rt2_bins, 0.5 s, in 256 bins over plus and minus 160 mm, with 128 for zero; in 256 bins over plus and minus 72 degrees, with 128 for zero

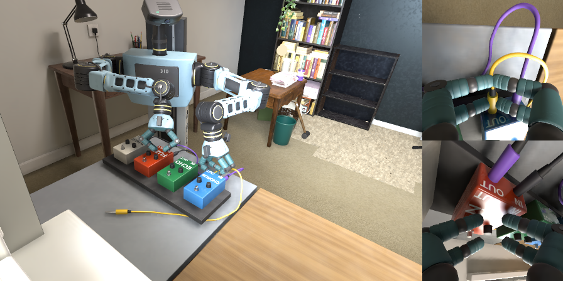R 528 104 814, 53 3 -85, -5 100 0, 21, tips 19 -19 109, 19 19 109, -19 20 109, -19 -19 109. L 562 309 768, 20 20 -96, 50 82 28, 0, tips 19 5 107, 19 -5 107, -19 -11 107, -19 11 108. Base. Camera 1281 302 1324, -86 -3 -50, -7 100 6

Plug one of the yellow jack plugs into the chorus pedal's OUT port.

0 128 128 128 128 128 128 188 128 127 128 128 128 128 128 128 128 128 128 128 128 129 128 128 128 128 255 128 128 128 128 128 128 128 128 128 128 128 128 128 128 128
